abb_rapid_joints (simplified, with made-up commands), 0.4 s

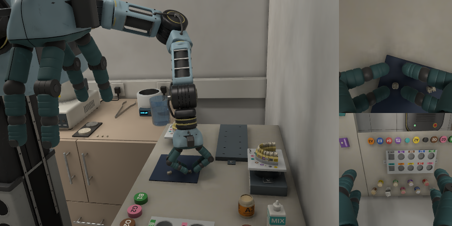R joints 20 106 -2 124 -67 96 123, 341 -360 375, 0 0 -100, 0 100 0, 112, tips 19 -66 131, 19 66 131, -19 66 131, -19 -66 131. L joints 74 34 -115 102 -115 48 -85, 395 70 16, 7 -22 -97, -96 -28 0, 15, tips 19 16 109, 19 -15 109, -19 -15 109, -19 15 109. Torso joints 832. Base. Camera 541 -655 489, -24 90 -36, 97 23 -8
T_ROB_R: MoveAbsJ [19.8,106.3,-1.6,124.3,-66.5,96.2,122.6], v10, fine, tool0;
T_ROB_R: g_MoveTo 111.7;
T_ROB_R: Set_thumb [18.6,-65.9,131.1];
T_ROB_R: Set_index [18.6,65.7,131.2];
T_ROB_R: Set_middle [-18.6,65.7,131.2];
T_ROB_R: Set_ring [-18.6,-65.8,131.2];
T_ROB_L: MoveAbsJ [73.7,33.7,-115.4,102.3,-115.0,47.5,-84.5], v10, fine, tool0;
T_ROB_L: g_MoveTo 14.7;
T_ROB_L: Set_thumb [18.6,15.6,108.6];
T_ROB_L: Set_index [18.6,-15.4,108.7];
T_ROB_L: Set_middle [-18.6,-15.3,108.9];
T_ROB_L: Set_ring [-18.6,15.3,109.0];
Set_torso [831.8];
Set_base [0.0,0.0,0.0];

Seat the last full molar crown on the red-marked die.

T_ROB_R: Set_thumb [18.6,-65.8,131.2];
T_ROB_R: Set_ring [-18.6,-65.7,131.2];
T_ROB_L: MoveAbsJ [72.6,32.9,-115.8,100.6,-115.2,46.5,-85.7], v30, fine, tool0;
T_ROB_L: g_MoveTo 14.8;
T_ROB_L: Set_index [18.6,-15.2,108.6];
T_ROB_L: Set_middle [-18.6,-15.4,108.8];
T_ROB_L: Set_ring [-18.6,15.4,108.9];
Set_base [-0.1,0.2,0.0];
